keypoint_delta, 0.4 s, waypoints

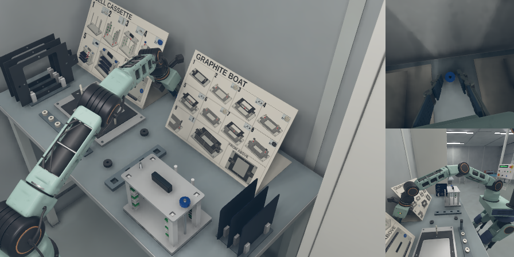R -45 1107 1297, 30 87 39, 80 -1 -60, 43. Base. Camera 1135, 1 70 71, 100 -1 0

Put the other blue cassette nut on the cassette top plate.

R500501500531500477469500524 B500500500
